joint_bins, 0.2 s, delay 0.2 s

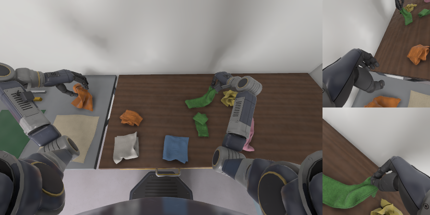R joints 17 26 5 82 26 -64 -34, 608 -298 905, 25 5 -97, 95 18 25, 0, tips 17 44 124, 22 51 126, 8 52 126, -13 47 121, -28 49 109. L joints 45 43 -4 77 59 -109 -67, 495 371 1002, 15 -19 -97, -61 75 -25, 40, tips 15 -19 125, 21 -74 126, 4 -75 125, -12 -75 122, -28 -77 109. Torso joints 623. Base. Head 0 57. Camera 103 1 1471, 54 0 -84, 0 -100 0

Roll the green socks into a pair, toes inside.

128 130 128 124 126 131 129 0 128 128 128 128 128 128 128 128 128 128 128 128 128 128 128 128 128 128 128 128 128 128 104 128 128 128 128 128 128 128 128 128 128 128 128 128 128 128 128 128 128 128 128 128
